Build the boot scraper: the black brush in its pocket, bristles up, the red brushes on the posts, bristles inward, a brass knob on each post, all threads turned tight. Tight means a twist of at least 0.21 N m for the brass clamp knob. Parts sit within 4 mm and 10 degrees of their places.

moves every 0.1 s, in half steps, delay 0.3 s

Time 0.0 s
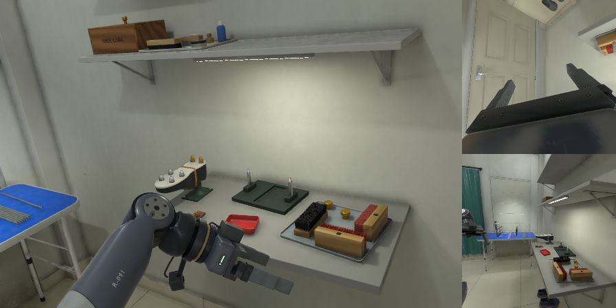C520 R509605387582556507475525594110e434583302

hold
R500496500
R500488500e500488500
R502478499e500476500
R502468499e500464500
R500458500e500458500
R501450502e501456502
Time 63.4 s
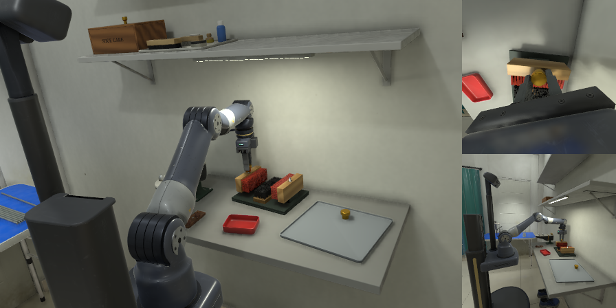C520 R500647600500600500548500588030e470574521

R502498499500612500500
R502498499500612500500
R502498499500612500500
R503500498500612500500
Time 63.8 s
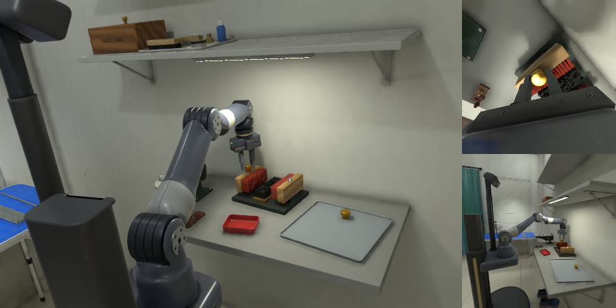C520 R500647600500600499597500525030e470575522

R503500498500612500500
R503500498500610500500
R503500498499612498500
R503500498499610498500
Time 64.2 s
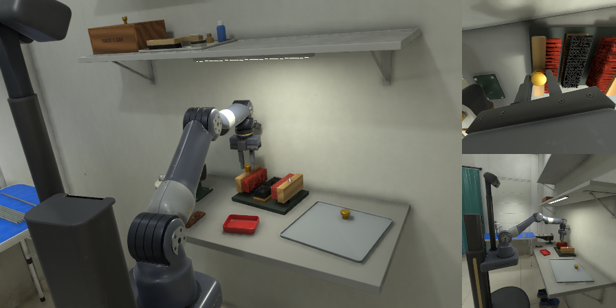C520 R500647600499600499583500444030e470575522

R503500498499612498500
R503500498499610498500
R503500498499612498500
R503500498497612499500
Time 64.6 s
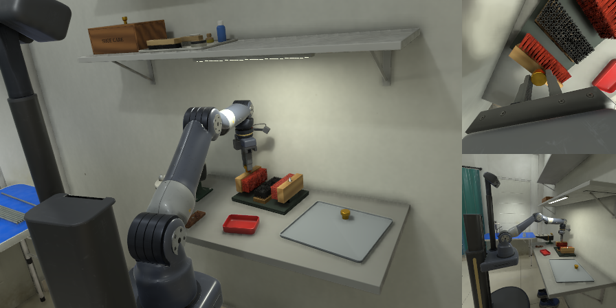C520 R499647600499600500514500401030e470574521

R503500498497610499500
R503500498497610499500
R503500498498610501500
R503500496500610500500
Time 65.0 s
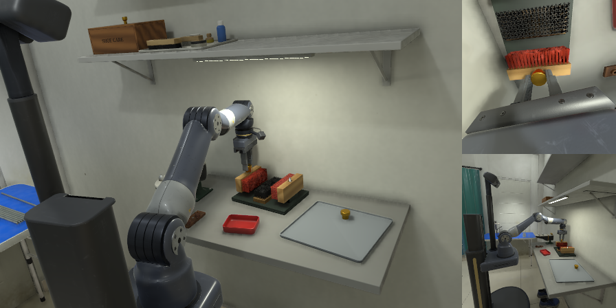C520 R500648600499600500436500424030e470574521

R503500496498602501500
R503500496498564501500
R503500496500524500500
hold
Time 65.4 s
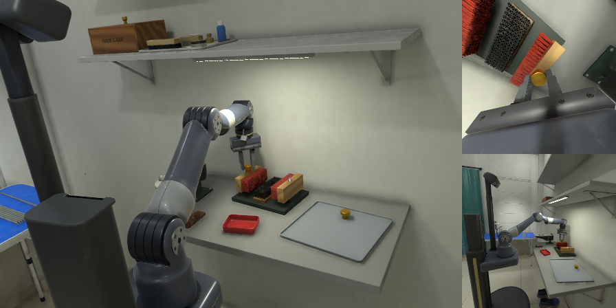C520 R500648600500600500400500495030e470574521

hold
R503500496500452500510
R503500496500406500508
R501498497500390500500
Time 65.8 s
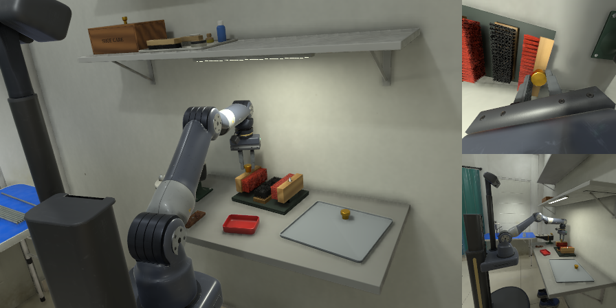C520 R500648600500600500401500515030e470574521

R499498498500388500500
R499498498501388502500
R501498497501390502500
R501498497500390500500
